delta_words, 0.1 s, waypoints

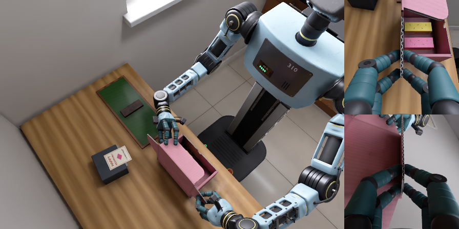R 30 874 334, 17 -21 -96, 29 -92 25, 0, tips 19 -4 130, 19 8 130, -19 6 131, -19 -6 131. L 147 915 138, -44 73 52, 77 0 64, 0, tips 19 6 130, 19 -6 131, -19 -6 131, -19 6 131. Base. Camera 1079, 4 89 46, 100 -4 0

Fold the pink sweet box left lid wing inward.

R left 4 down 9 near 2 tipnear 7 tipleft 9t499524484i500463470m500462469r500538469 L near 1 tipaway 0t500476485i500537470m500537470r500462469 B500500499
